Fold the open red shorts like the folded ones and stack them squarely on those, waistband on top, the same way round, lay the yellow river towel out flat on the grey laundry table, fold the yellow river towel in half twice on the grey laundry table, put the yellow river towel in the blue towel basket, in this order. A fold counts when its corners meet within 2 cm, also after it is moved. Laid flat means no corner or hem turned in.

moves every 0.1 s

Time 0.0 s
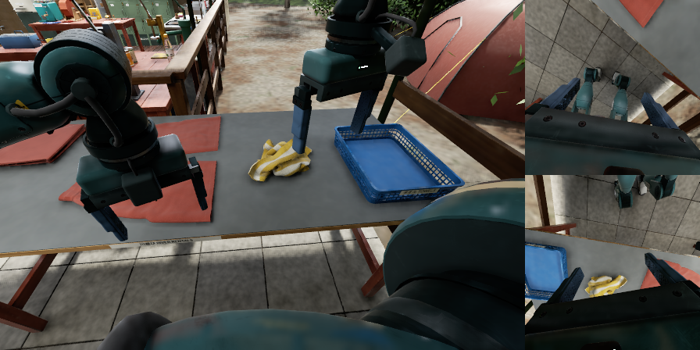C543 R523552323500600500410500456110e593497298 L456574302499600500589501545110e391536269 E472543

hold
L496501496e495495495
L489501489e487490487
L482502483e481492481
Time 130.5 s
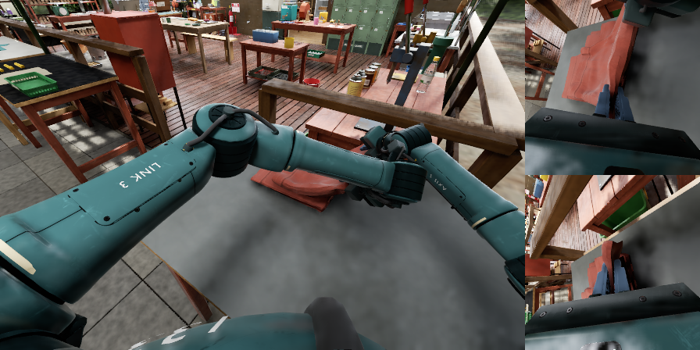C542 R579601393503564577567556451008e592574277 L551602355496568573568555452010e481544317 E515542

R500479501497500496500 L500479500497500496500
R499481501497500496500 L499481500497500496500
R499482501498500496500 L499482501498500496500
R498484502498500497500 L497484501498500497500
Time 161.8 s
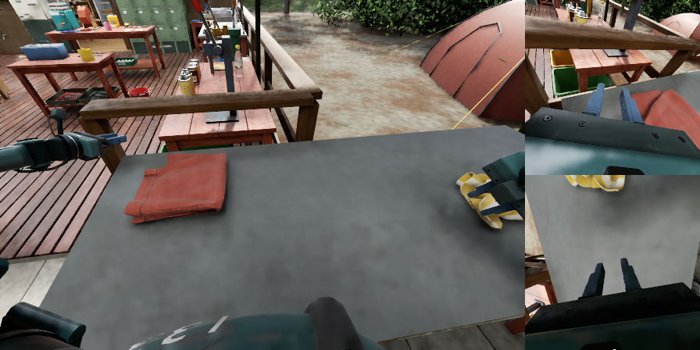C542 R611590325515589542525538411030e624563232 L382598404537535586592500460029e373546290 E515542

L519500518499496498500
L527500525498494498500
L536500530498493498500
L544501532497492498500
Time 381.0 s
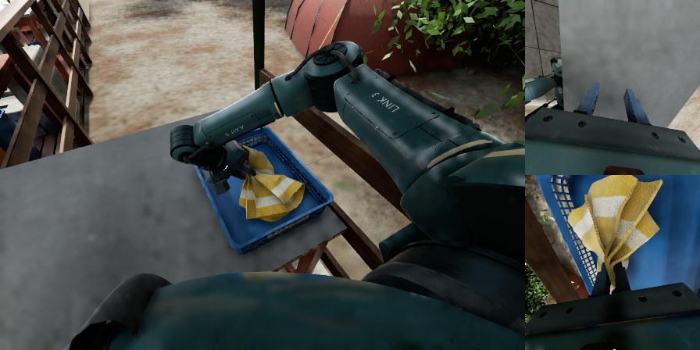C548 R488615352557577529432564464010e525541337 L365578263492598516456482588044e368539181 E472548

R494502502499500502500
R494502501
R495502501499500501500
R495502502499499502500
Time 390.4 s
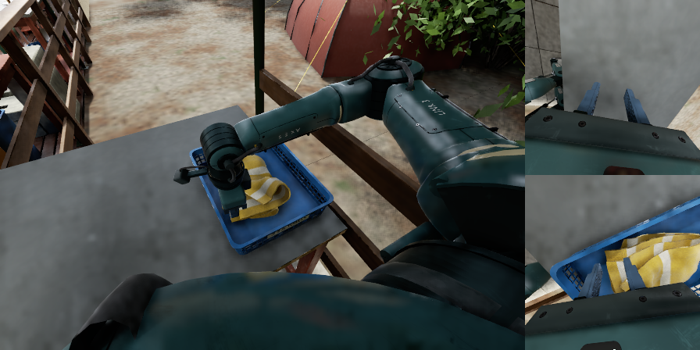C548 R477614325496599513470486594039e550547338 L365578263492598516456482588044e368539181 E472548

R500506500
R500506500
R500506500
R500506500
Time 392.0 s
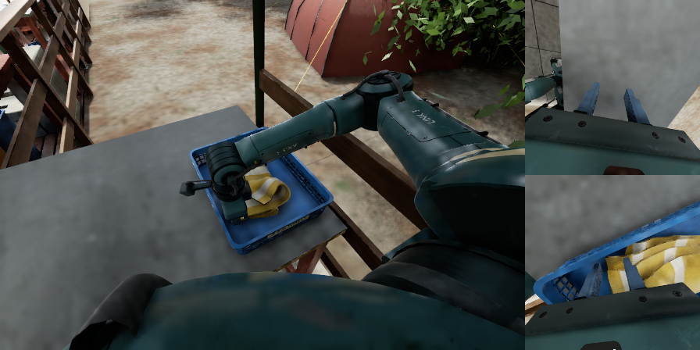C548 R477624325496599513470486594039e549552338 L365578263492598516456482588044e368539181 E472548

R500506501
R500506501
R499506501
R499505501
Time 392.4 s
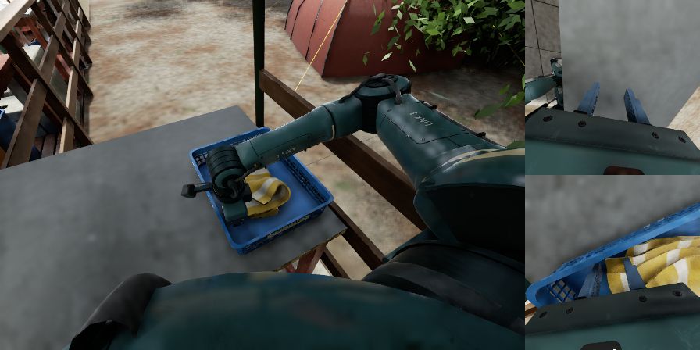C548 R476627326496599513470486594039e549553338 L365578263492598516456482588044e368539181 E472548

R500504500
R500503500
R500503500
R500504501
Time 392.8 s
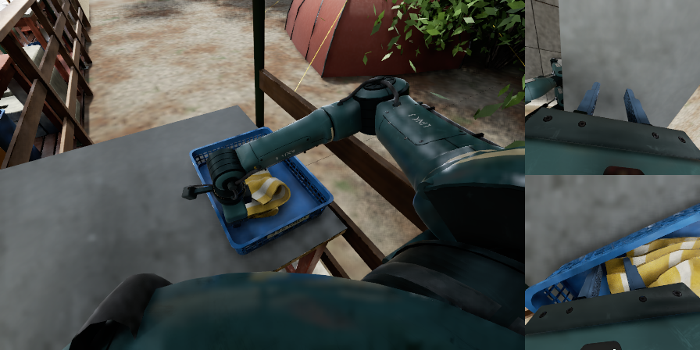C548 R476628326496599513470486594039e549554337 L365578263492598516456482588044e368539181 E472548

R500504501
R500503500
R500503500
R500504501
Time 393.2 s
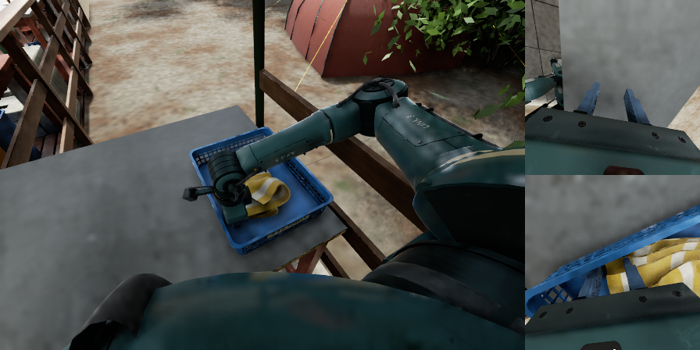C548 R476629326496599513470486594039e549555337 L365578263492598516456482588044e368539181 E472548

R500504501
R500504500e499498501
R500500500e500500500
hold
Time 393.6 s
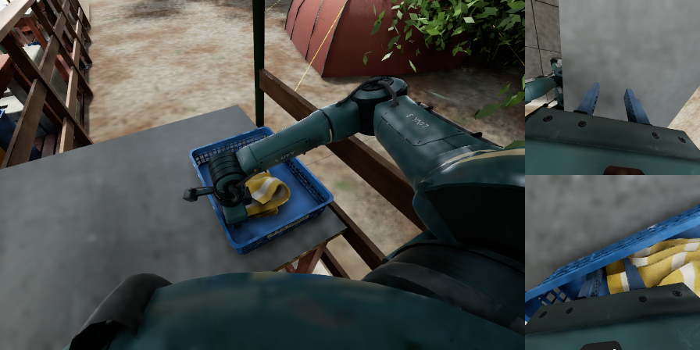C548 R476630326496599513470486594039e548554338 L365578263492598516456482588044e368539181 E472548

hold
hold
hold
hold
R500500500500500500490
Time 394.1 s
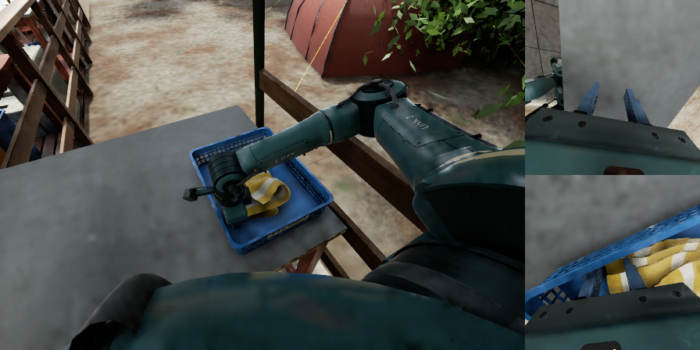C548 R476630326496599513470486594039e549555337 L365578263492598516456482588044e368539181 E472548

hold
hold
R500502500
hold
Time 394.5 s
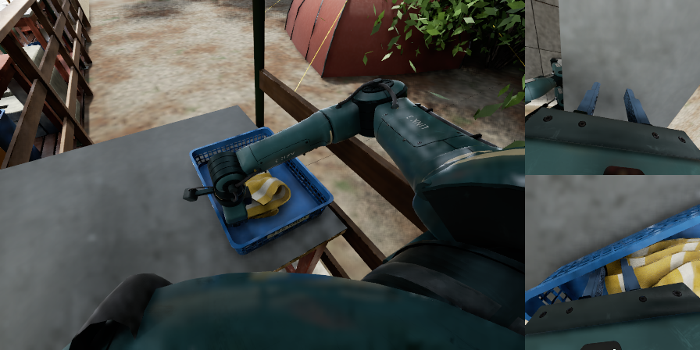C548 R476630326496599513470486594029e549555337 L365578263492598516456482588044e368539181 E472548

hold
R500502500
hold
hold
R500502499500500500490
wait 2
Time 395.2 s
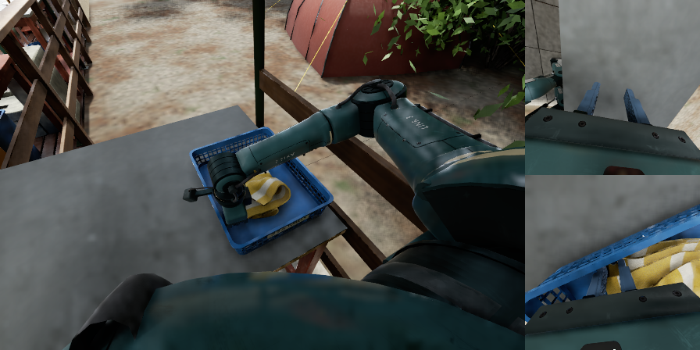C548 R476630326495599514470485594019e548555337 L365578263492598516456482588044e368539181 E472548

R501503500
hold
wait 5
R501503499499500500490
R501503499499500500490
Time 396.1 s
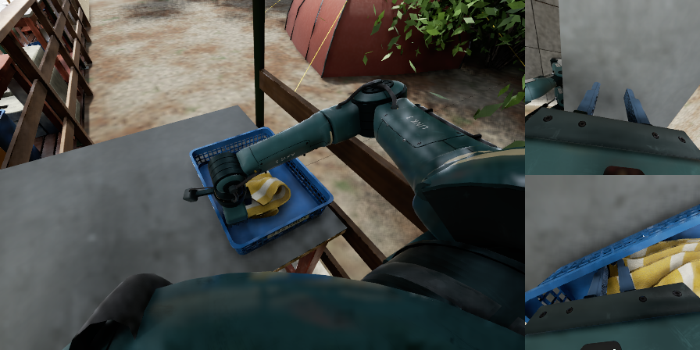C548 R476630327495599514470485594018e549555337 L365578263492598516456482588044e368539181 E472548

R501503500499500499491
R501503499499500499495
R500503499499500500495
hold
hold
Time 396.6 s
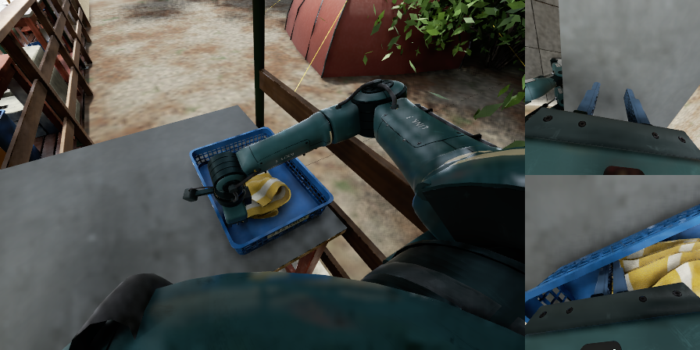C548 R476630327495599514470485594004e548555337 L365578263492598516456482588044e368539181 E472548

hold
hold
R501503499499500500490
hold
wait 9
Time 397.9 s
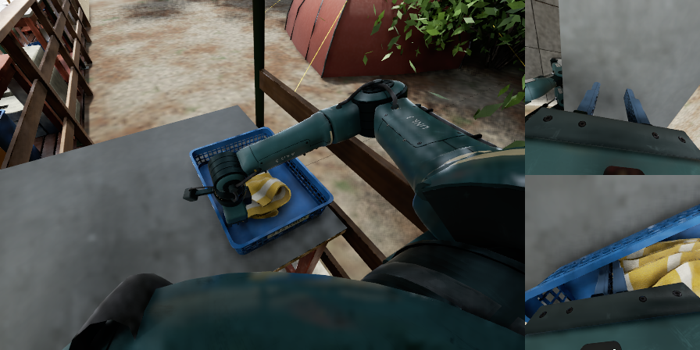C548 R476630327495599514470486594004e549555337 L365578263492598516456482588044e368539181 E472548

R501496499
R501492499
R501488499500501499500
R501485500
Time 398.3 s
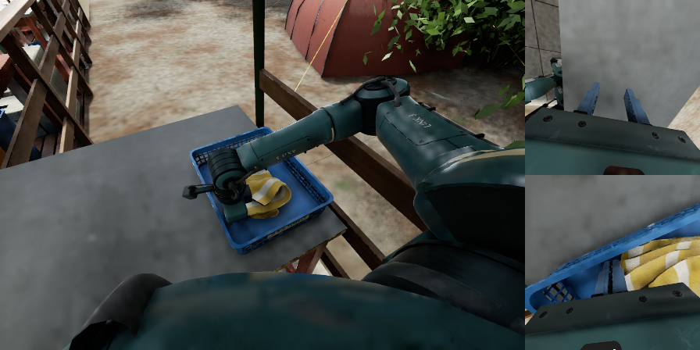C548 R477627326496599513470486594004e549554337 L365578263492598516456483588044e368539181 E472548

R500482500
R501481501
R501479502500500501500
R501478502500500502500
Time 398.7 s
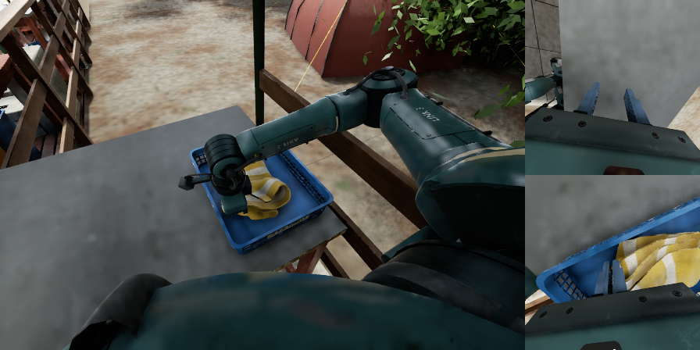C548 R477620326496599513470486595004e551550338 L365578263492598516456482588044e368539181 E472548

R501477503501500503500
R501477505501500503500
R502476507501500504500
R503475509501500504500
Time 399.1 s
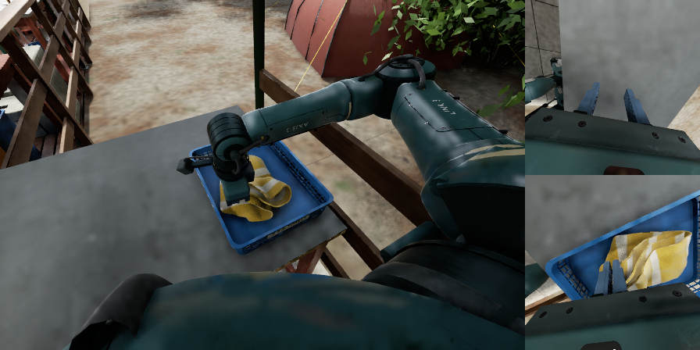C548 R478609328491599515471483594004e555546338 L365578263492598516456482588044e368539181 E472548

R503474509501500504500
R502474510501500504500
R502473510501500504500
R503473509501500504500e514487497
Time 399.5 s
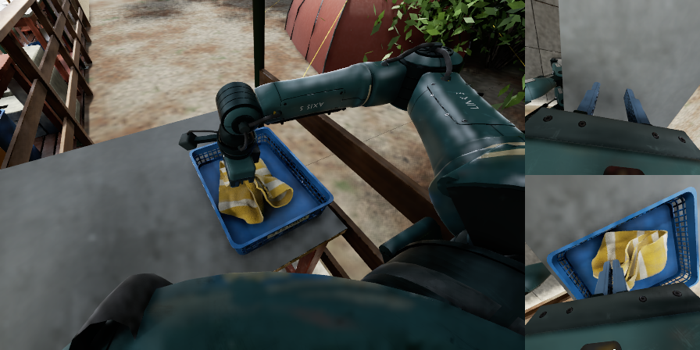C548 R479598332485598516472480594004e561541337 L365578263492598516456482588044e368539181 E472548

R503473509501500504500e514487497
R502473508501499505500e513488496 Le500501500
R502473507501500505500
R502472506500500505500
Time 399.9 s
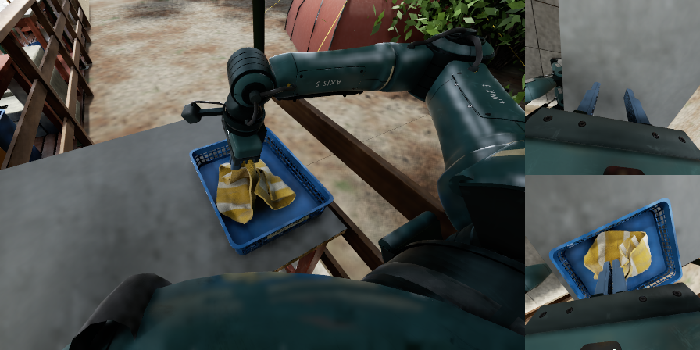C548 R480587335478596517473477594004e567536335 L365579263492598516456483588044e368539181 E472548

R501472506500500504500
R501474506500500504500
R501475506500499504500
R501476505500499504500
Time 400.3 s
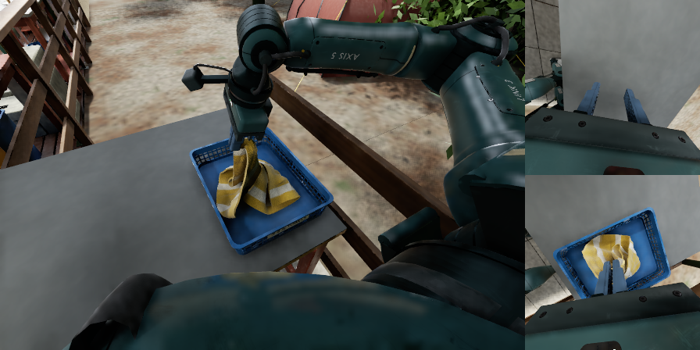C548 R481575338472595517474476593004e570533333 L365578263492598516456482588044e368539181 E472548

R501477505499500504500
R501478504499500504500
R501479504500500504500
R501481504500500504500
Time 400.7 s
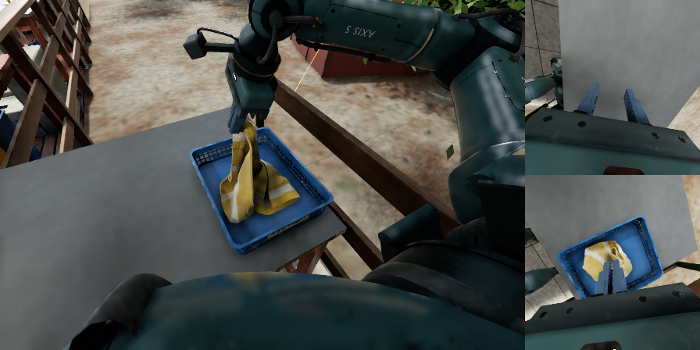C548 R481566340467593516475475593004e573531332 L365578263492598516456482588044e368539181 E472548

R501482504500500503500
R501483503500500503500
R501485502
R500488502500500502500
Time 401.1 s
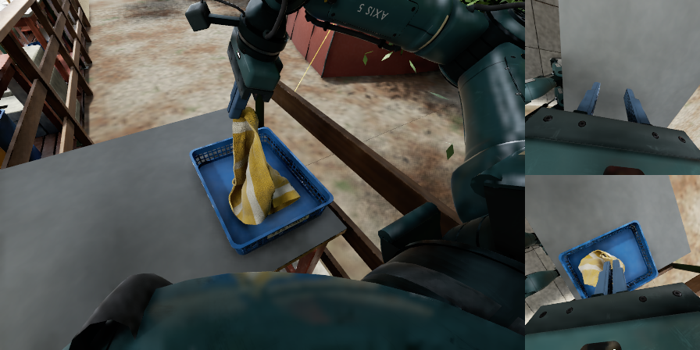C548 R482559341463591516476474593004e574530331 L365578263492598516456482588044e368539181 E472548

R500492501
hold
hold
hold
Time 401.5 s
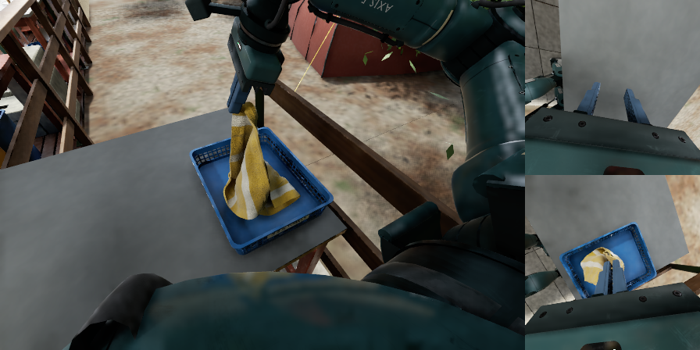C548 R482557341462591516476474593004e575529331 L365578263492598516456482588044e368539181 E472548

hold
hold
hold
hold
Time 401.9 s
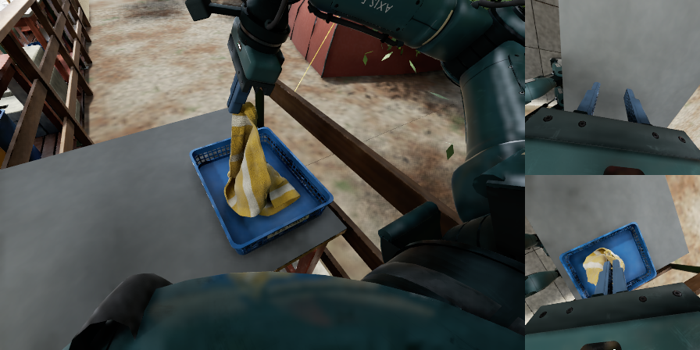C548 R482557341462591516476474593004e575529331 L365578263492598516456482588044e368539181 E472548

hold
hold
hold
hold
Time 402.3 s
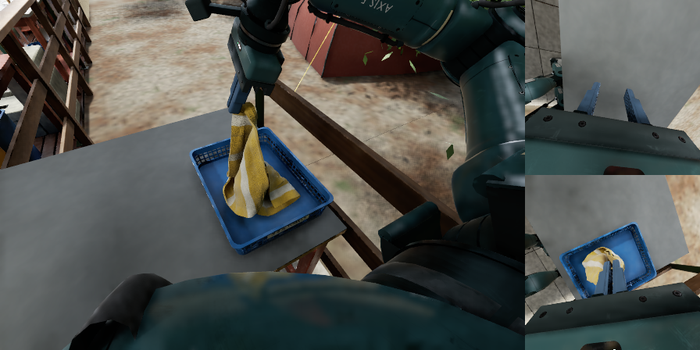C548 R482557341462591516476474593004e575529331 L365578263492598516456482588044e368539181 E472548

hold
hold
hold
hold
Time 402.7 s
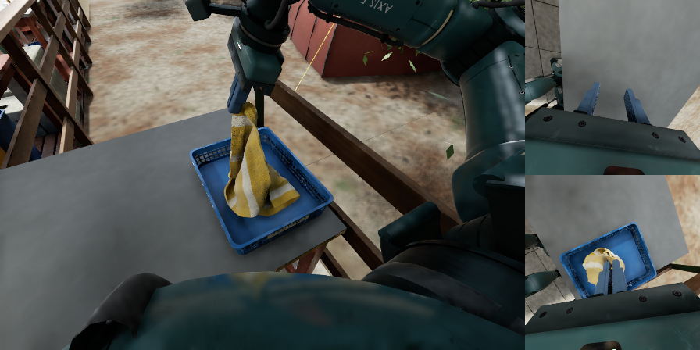C548 R482557341462591516476474593004e575529331 L365578263492598516456482588044e368539181 E472548

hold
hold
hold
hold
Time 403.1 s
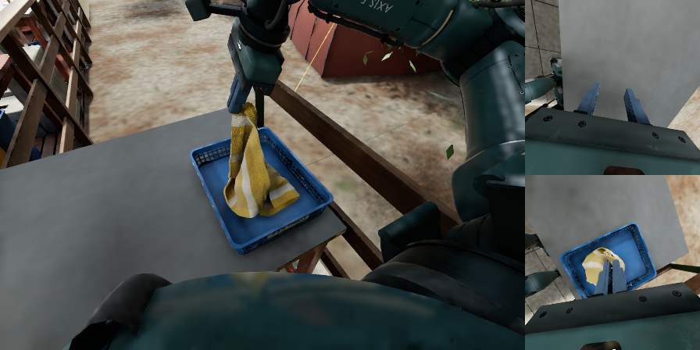C548 R482557341462591516476474593004e575529331 L365578263492598516456482588044e368539181 E472548

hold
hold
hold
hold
R500494501500500502500
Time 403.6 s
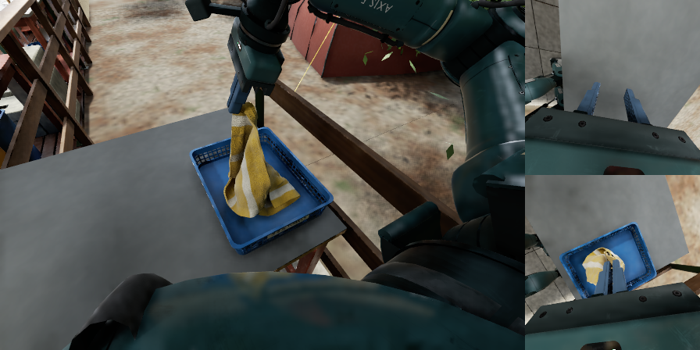C548 R482557341462591516476474593004e575529331 L365578263492598516456482588044e368539181 E472548

R501489503500500504500
R502485503500501505500
R502483503500501505500
R502480503500501505500e507495496
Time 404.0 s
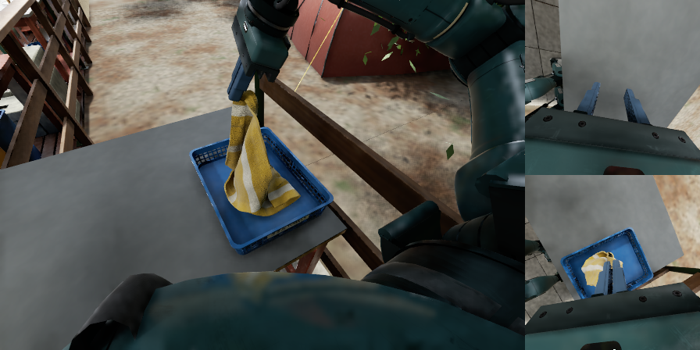C548 R482550342455588516479472594004e577529330 L365578263492598516456482588044e368539181 E472548

R502479504499501506500e507493495
R502477504499501507500e507497496
R501476503499502507500e506498497
R500475502499502508500
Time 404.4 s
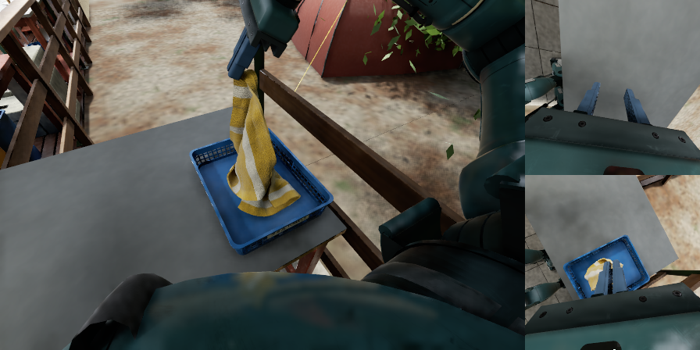C548 R483540344447583516483472594004e579527328 L365578263492598516456482588044e368539181 E472548

R500474502499501508500
R500473503500501508500
R500472502499502508500
R499472501498502509500
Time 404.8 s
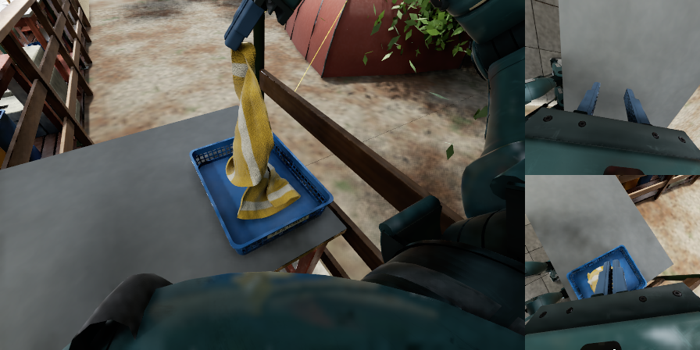C548 R483529345438577516489471595004e581526327 L365579263492598516456482588044e368539181 E472548

R498472500498501509500
R497473500498501508500
R496473499497500508500
R496474498497500508500
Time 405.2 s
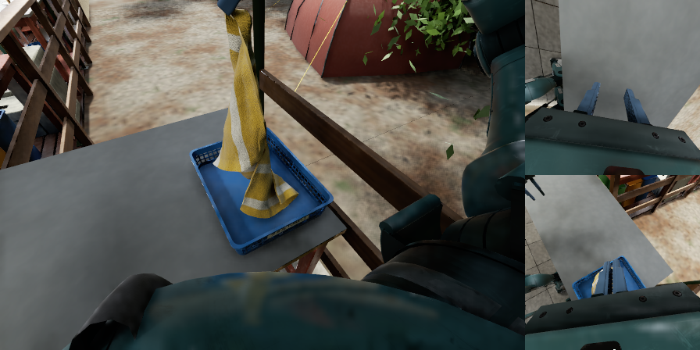C548 R482519344430570514492473596003e580524327 L365579263492598516456482588044e368539181 E472548

R496475498497501508500
R496477498498501507500e500493498
R496479497498501506500e498493499
R496480497498501506500e497495500
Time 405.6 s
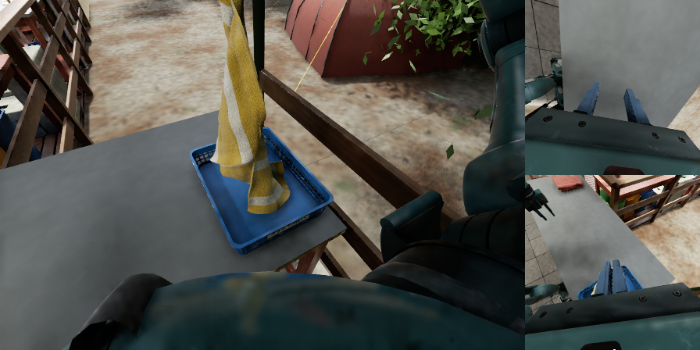C548 R480508343423563512496476597003e580522327 L365578263492598516456483588044e368539181 E472548

R496482498498500506500
R496484498498500505500
R497487498498500504500
R498493498
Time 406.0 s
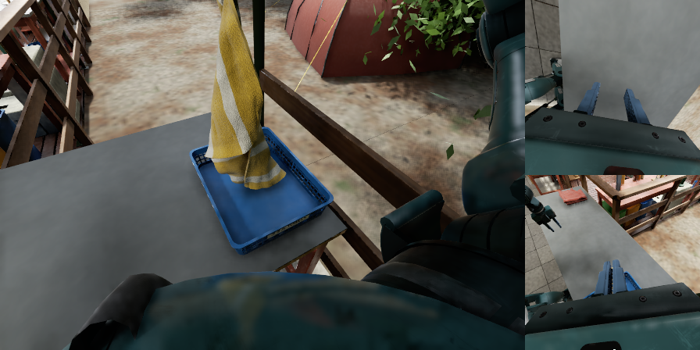C548 R479501342419557510497479598003e578520327 L365578263492598516456482588044e368539181 E472548

hold
R500500500
hold
hold
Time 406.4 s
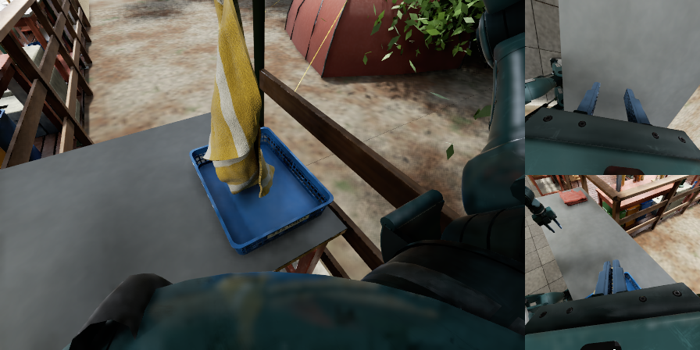C548 R478501342419557510497479598003e578520327 L365578263492598516456482588044e368539181 E472548

hold
hold
hold
R500496500e501496500 L500497500e500497500
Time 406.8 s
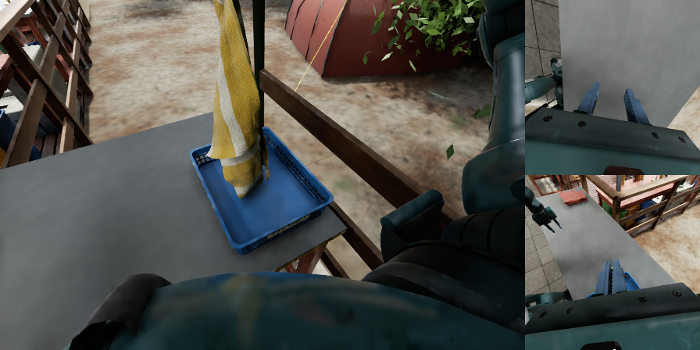C548 R478501342419557510497479598003e578520327 L365578263492598516456482588044e368539181 E472548

R500490500e501490500 L500491500e500490500
R500483500e501483500 L500483500e500483500
R500478500e500478500 L500477500e500478500
R500473500e499475500 L500473500e500476501
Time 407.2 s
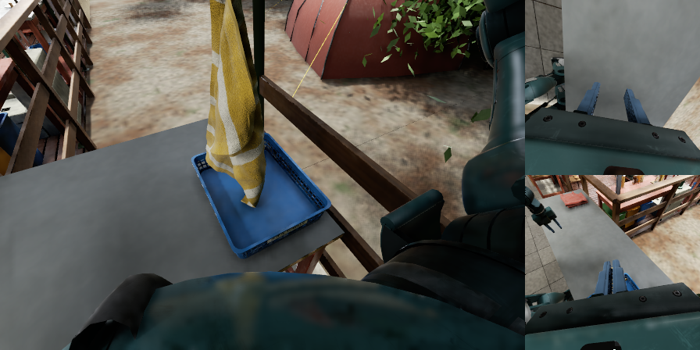C548 R478501342419557510497479598003e578521327 L365578263492598516456482588044e368541181 E472548

R500472500e498474500 L500472500e500476501
R500474500e499476500 L500474500e500477501
R500477500e500478500 L500478500e500478500
R500478500e500478500 L500478500e500478500
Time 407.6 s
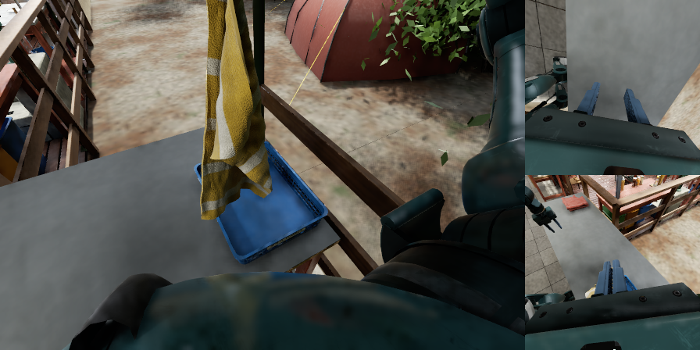C548 R478499342419557510497478598003e577519327 L365577263492598516456482588044e368539182 E472548

R500478500e501478500 L500478500e500478500
R500477500e501478500 L500477500e500477500
R500477500e501478500 L500478500e500477500
R500479500e501479500 L500479500e500477499
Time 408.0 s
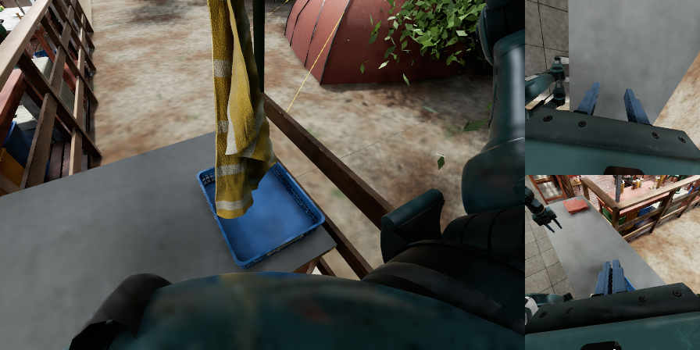C548 R478499342419557510497478598003e577521327 L365577263492598516456482588044e368540182 E472548

R500484500e503481499 L500484500e501478498
R500490500e504488499 L500491500e501485498
hold
hold
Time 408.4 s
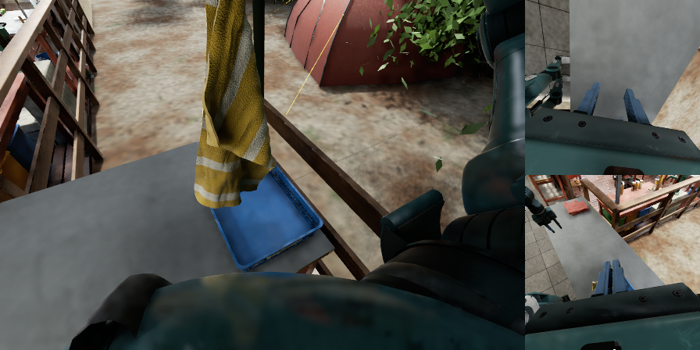C548 R478501342419557511497478598003e578520327 L365579263492598516456482588044e368539181 E472548

hold
hold
hold
L500499500
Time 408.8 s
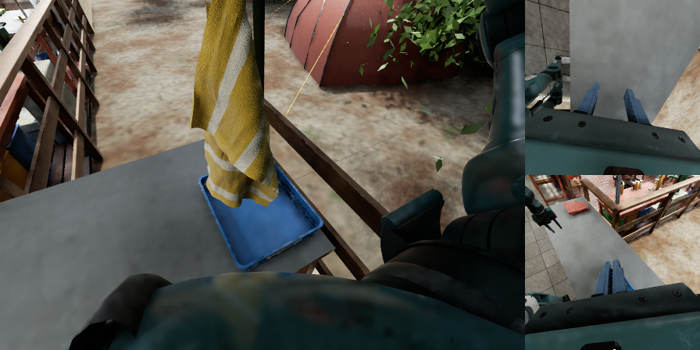C548 R478501342419557510497478598003e578520327 L365579263492598516456482588044e368539181 E472548

hold
hold
E503497
E517483
